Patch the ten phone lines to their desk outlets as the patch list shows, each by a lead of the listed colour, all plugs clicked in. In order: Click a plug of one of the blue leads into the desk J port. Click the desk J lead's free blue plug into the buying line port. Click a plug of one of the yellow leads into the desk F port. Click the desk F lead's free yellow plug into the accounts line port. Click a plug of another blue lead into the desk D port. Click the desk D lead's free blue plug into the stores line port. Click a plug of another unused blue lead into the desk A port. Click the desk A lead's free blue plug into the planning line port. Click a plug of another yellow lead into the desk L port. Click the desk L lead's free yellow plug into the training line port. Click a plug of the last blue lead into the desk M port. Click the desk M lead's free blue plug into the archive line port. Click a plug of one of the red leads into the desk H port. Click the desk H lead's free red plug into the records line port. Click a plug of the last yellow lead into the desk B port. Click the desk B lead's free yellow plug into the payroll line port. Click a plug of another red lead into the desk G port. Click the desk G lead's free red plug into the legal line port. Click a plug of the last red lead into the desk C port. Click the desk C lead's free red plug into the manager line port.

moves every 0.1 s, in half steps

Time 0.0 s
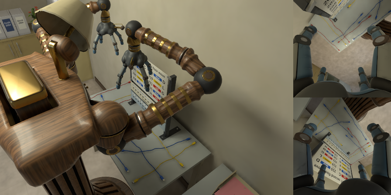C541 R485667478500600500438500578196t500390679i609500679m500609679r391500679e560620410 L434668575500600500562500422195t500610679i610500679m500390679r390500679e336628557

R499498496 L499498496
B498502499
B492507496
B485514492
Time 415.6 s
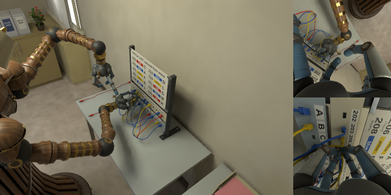C541 R481769559585494553530424442004t500490677i511500677m502513677r487498678e440749422 L429715525500600500426499432021t500521662i646500657m500480662r354500658e341650580

Rt500485502i514500502m498512501r488502501
Rt500488502r489501502
Rt500492501i504500501m500504501r493501501 L500498497
Rr496500501
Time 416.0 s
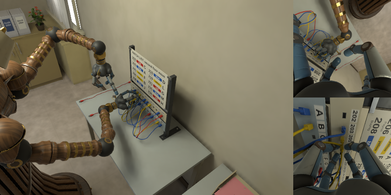C541 R481769559585494553530424442031t500473679i524500679m500524678r474500679e440749422 L429715525500600500426500432021t500521662i646500657m500480662r354500658e341650580

Rt500498501
hold
Rt500501501
Rr501500500
Rt500502500
R497498494t500498500i504500500m500504500r497500500
R489496489t500496499
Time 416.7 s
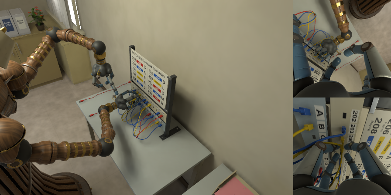C541 R480769558585494553530424442031t500474680i524500679m500525679r474500679e440750421 L429715525500600500426499432021t500521662i646500657m500480662r354500658e341650580

R479496482i504500500r496500499
R463498472e501510487
R455500466506500503500r498500500e499516484
R458496475524500516500e487526484
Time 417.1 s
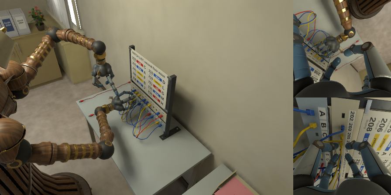C541 R473769554585494553532425441038t500470679i528500679m500528679r471500678e441752418 L429715525500600500426499432021t500521662i646500657m500480662r354500658e341650580

R466494486542498531500t500501500e477534489
R470492493558496541500e470540490
R473492496566496547500e465546490
R472488494568496548500t500501500r500501500e463546489
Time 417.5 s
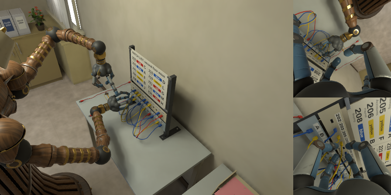C541 R467768552585497553547459422037t500471679i528500679m500528679r470500679e435761415 L429715525500600500426499432021t500521662i646500657m500480662r354500658e341650580

R472484492568496548500e465542487
R473478490571496548500r501500500e466540486
R475474489571496548500r502500500e465538484
R472472486568496548500e463538483
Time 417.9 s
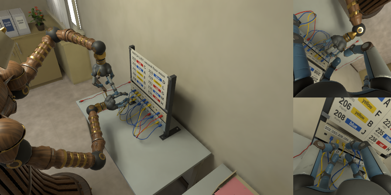C541 R461764551584500555552532421037t500472679i528500679m500528679r471500679e427770411 L429715525500600500426499432021t500521662i646500657m500480662r354500658e341650580

R469468480565496545500e463536483
R451452465548496531500e469532480
R435440446528496517500t500497500i503500500m500504500r497500500e475530472
R432448435516490504500t500493500i506500500m500507500r493500500e480534449
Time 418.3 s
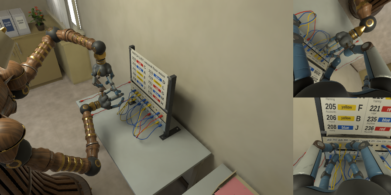C541 R450754544582501558541570441038t500471679i529500679m500529679r471500679e419778406 L429715525500600499426499432021t500521662i646500657m500480662r354500658e341650580

R436464431511482494500e483538424
R449482438508476492500e477540409 L499500496501498499500
R467500453508476492500e476534411 L497504497501496499500
R479510465510476490500e500514418 L494506500500496500500
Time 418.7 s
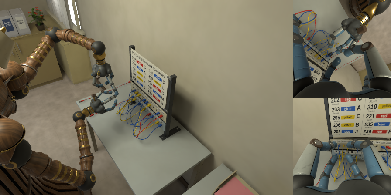C541 R439749532571493570552572454050t500465679i534500679m500535679r465500679e414787387 L429716525500600500427500431021t500521662i646500657m500480662r354500658e340650580

R480516469510476490500e533492422 L493506501500496500500
R483518469508476492500e552476428 L493506501500496500500
R484518467507476493500e561466431 L494506500500494500500
R482520465510472493500e561458428 L489512500500490500500
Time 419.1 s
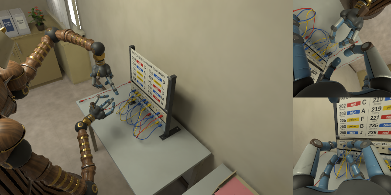C541 R434752526557484581563572470050t500465679i534500679m500535679r465500679e422783371 L427718526500600500430500429021t500521662i646500657m500480662r354500658e339651581

R477524455513464490500e552458411 L476532507500480500500
R475530446514460489500e540460401 L463550514500470500500
R476530453511464489500 L449570523500458500500
R482526467507472490500 L439586530500448500500
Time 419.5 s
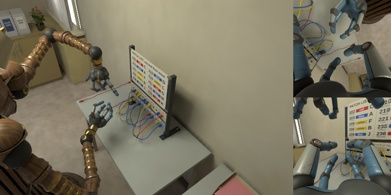C541 R428757516533471590572569496050t500465679i534500679m500535679r465500679e430775352 L420729529500600500448500414021t500521662i646500657m500480662r354500658e331653584

R489516483503484494500 L434596533500442500500
L431598533500440500500e436528516
R500504497500498497500 L431598533500440500500e436528513
L431598533500440500500e436536513
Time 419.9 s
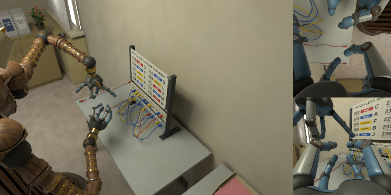C541 R426759514525469592574567502050t500465679i534500679m500535679r465500679e432773349 L406751538500600500492500400021t500521662i646500657m500480662r354500658e316660588

R500500497 L429598531500440500500e438544511
L432598531501440499500e439548510
L439596527501448499500e452550506
L450592521500458500500
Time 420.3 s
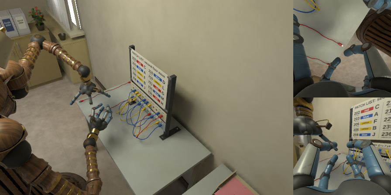C541 R426759515525469592574567502050t500465679i534500679m500535679r465500679e432773349 L391773545501600500536499407021t500521662i646500657m500480662r354500658e303670590

L466584514501472501500
L479576507501484501500
L489574503501490499500e501550504
L494574500e507548504
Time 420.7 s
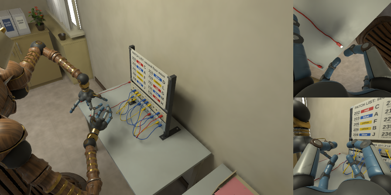C541 R426759514525469592574567502050t500465679i534500679m500535679r465500679e432773348 L386792548500600499550499414021t500521662i646500657m500480662r354500658e299683591

L499572499e517554503
L500570497e516554501
L499558499e511544500
L499540499e506530500
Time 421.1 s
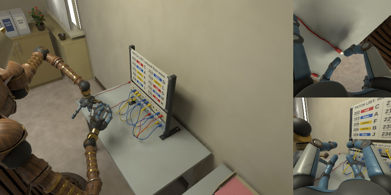C541 R426759515525469592574567502050t500465679i534500679m500535679r465500679e432773349 L386808548500600500550499414021t500521662i646500657m500480662r354500658e302693592

L499520499
hold
hold
hold
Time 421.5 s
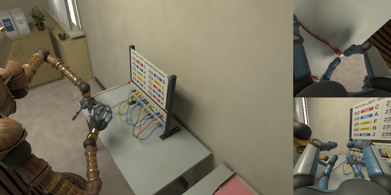C541 R426759514525469592574567502050t500465679i534500679m500535679r465500679e432773349 L386810548501600500550500414021t500521662i646500657m500480662r354500658e302695592

hold
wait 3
R504498496500494500500 L496508504501498501500
R511498494500488500500 L492520511501496501500
R524498493501480501500 L490528513499494501500
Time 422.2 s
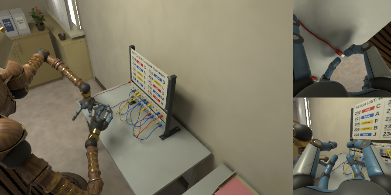C541 R427759514521469593574567505050t500465679i534500679m500535679r465500679e435770347 L385813549500600500552500414021t500521662i646500657m500480662r354500658e301697591

R530498493501474501500 L490528513499494501500
R527498493500478500500 L493522507
R516498496500484500500 L496518501
R506498497 L497514497e508508500
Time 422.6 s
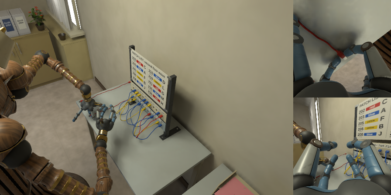C541 R432759513506469595571568517050t500465679i534500679m500535679r465500679e447757347 L384818552499600499554500416021t500521662i646500657m500480662r354500658e300701591

L497512497t500498500m500502500e511506500
L500506497t500496500m500504500
R500498497 Lt500496501
Lt500496501m500504501
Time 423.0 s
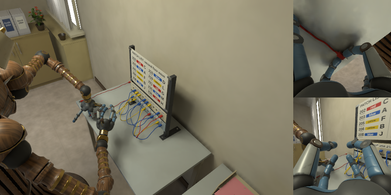C541 R432759513506469595571568518050t500465679i534500679m500535679r465500679e447756347 L384820551500600500554500416014t500517662i646500657m500483662r354500658e301701591

L499502499t500499501m500501501
Lt500498498i498500502m500505497r502500502
Lt500494495i493500506m500510493r507500506
Lt500491494m500514490r508500506
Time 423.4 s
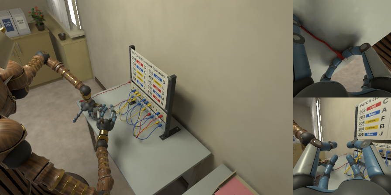C541 R432759513506469595571568518050t500465679i534500679m500535679r465500679e447756347 L384820552500600500554500416010t500515661i645500658m499485661r358500661e300701591

Li493500506r508500506
Li492500506r508500506
L499498496r508500505
L499490496i492500506r508500505
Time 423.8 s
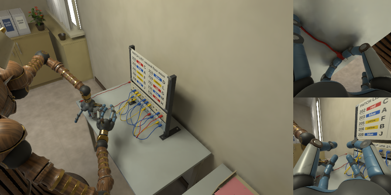C541 R432759513506469595571568518050t500465679i534500679m500535679r465500679e447756347 L384820552500600500554500416009t500514661i642500661m499485661r369500669e300701591

L497478497i492500506r508500505
L499462499i492500506r508500505
L501446499i492500505r509500505e500464503
L501422499i492500505r509500504e497444503
